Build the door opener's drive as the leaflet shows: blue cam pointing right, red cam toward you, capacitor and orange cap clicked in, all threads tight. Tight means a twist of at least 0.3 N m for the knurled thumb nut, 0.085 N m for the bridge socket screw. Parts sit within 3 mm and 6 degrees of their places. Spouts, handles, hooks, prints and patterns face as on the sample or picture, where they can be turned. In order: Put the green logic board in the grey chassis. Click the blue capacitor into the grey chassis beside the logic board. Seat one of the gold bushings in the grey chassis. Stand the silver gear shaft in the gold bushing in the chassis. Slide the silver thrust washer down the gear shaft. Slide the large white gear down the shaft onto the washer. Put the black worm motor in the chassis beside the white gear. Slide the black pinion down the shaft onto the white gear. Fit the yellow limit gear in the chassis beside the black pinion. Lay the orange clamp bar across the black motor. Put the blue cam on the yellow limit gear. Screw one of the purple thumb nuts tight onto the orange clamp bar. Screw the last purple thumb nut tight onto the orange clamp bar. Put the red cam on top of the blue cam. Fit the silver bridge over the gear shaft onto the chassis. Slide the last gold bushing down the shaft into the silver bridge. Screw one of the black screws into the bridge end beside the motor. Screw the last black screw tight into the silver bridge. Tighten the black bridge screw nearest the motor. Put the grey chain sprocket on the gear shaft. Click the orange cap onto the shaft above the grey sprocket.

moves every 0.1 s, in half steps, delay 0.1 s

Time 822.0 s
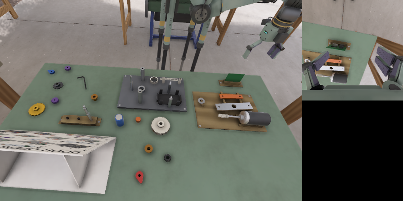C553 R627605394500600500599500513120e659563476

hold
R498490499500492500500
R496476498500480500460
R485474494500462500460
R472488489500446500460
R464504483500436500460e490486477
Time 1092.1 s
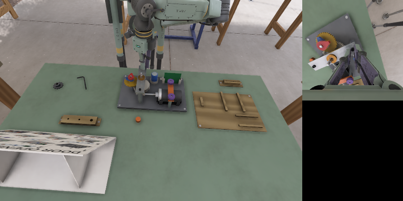C553 R497615384500600501565499576009e575571424

R494498500502622501500e499506487
R493498501501624503500e496502490
R493498501501624503500e498498495
R492498503501626503500e499510487
R494498504502626501500e500512485
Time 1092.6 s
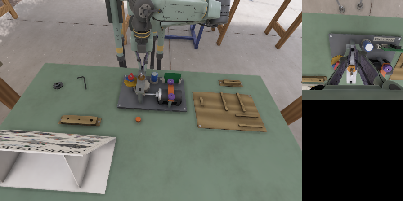C553 R495615384500600501599500489009e575571422

R496498505502616501508e500526478
R498498506502572501500
R499498502500530500500
R500500500
R500500500500500500500
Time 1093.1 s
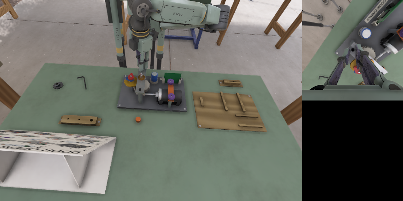C553 R494614385501600500563500422017e575576418

hold
hold
R503498499500452500500
R504496495500406500500e495440543
R506496496498382499500
R505500498498380499500
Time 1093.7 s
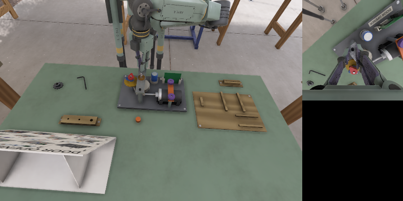C553 R495614384500600501584500445017e574570422

R506500500498380499500e492458536
R506500500500382500500e500488517
R506500500500382500500e504506506
R506500502500382500500e503500510
R504500506498380499500e502498512
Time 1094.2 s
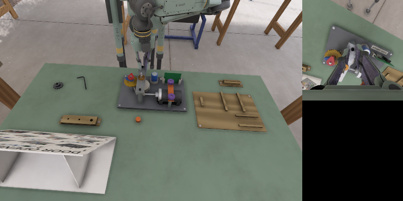C553 R496614384500600501589499546017e573561430

R504500506499380497500e503498510
R502500505500382500500e502504505
R502500505500380500500e501498509
R500500506498380499500e500496506
R499500508499380497500e498496504
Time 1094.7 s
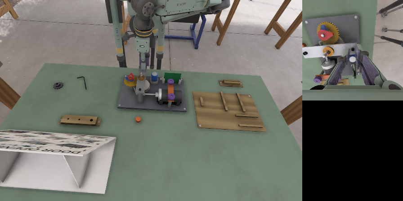C553 R497614386500600501492499600017e573561433

R497500507501382498500e499498502
R496500505500382500500e499498502
R494500504498380499500e499500497
R495502502498382499500e500504494
R493502501500382500500e499504491
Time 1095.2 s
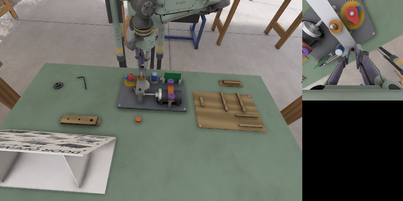C553 R496614387501600500409500541017e573561432

R494502500500390500483e502512484
R496502500501426498500e503514482
hold
R500500500500496500500
hold
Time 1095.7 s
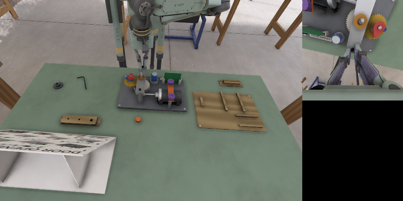C553 R495614387501600501402501479009e574562430

hold
R500500500500500500500
hold
hold
R502500501500548500500
R504500500500598500500
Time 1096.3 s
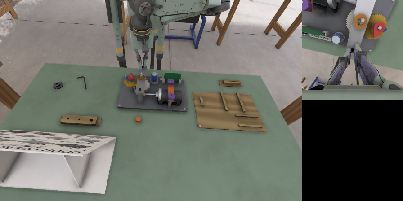C553 R495614387501600501402501482009e574564429

R507500499501622503500e510562465
R505500498501622503500e506526491
R506500496502624501500e502500505
R504500495502622501500e502496505
R502500494502624501500e500498500
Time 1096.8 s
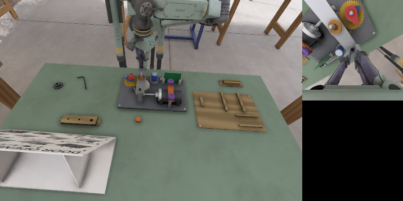C553 R497614387501600500437500578009e576572425

R502500494501622503500e499500502
R500500494501626503500e498500499
R499500493502624501500e498498495
R498498495502622501500e497496492
R496498494502622501500e497498490
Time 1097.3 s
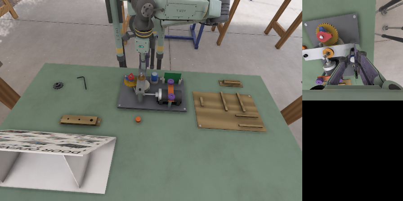C553 R497615385500600500529500596009e576571425

R495498496502614501500e498502488
R495498496502598501500e498494495
R496498498502582501500e499504491
R496498498500568500500e500502494
R496498498499564502500e499500497
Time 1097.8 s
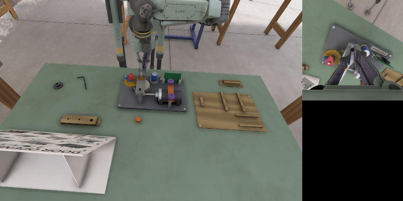C553 R496615384501600501596499528009e575572422

R496498500499562502500e500504496
R496498500500560500500e498494499
R496498500502560501500e499502493
R497498501502562501500e499498497
R497498501502560501500e499498497
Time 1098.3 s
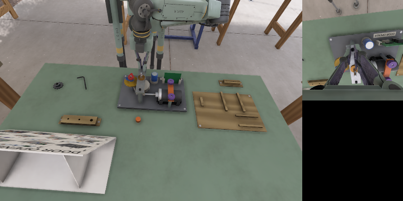C553 R495615384501600501597499474009e575571421

R500500500500498500500e500500500
hold
hold
hold
hold
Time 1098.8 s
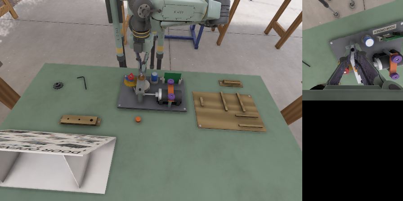C553 R495615384501600501595499469009e575572421

R500500500500514500500
R497500501500530500500e499500497
R497500501500540500500e498490504
R497500501500538500500
R499500502500524500500
